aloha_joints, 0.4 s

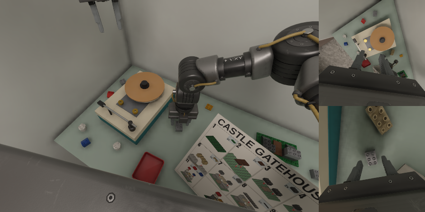R joints 93 -3 -115 97 -64 0 -2, 445 -2 45, 0 0 -100, 19 -98 0, 55. L joints 142 24 -130 95 -73 45 2, 520 261 404, 0 0 -100, 52 -85 0, 42. Torso joints 741. Base. Camera 120 17 625, 56 13 -82, 23 -97 0
[2.479, 0.425, -2.261, 1.659, -1.278, 0.782, 0.039, 0.38, 1.622, -0.050, -2.013, 1.688, -1.124, 0.001, -0.039, 0.50, 0.741, 0.000, 0.000, 0.000]

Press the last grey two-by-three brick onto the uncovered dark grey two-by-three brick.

[2.479, 0.425, -2.261, 1.659, -1.278, 0.782, 0.038, 0.38, 1.586, -0.058, -2.035, 1.655, -1.107, -0.023, -0.060, 0.50, 0.741, 0.000, 0.000, 0.000]
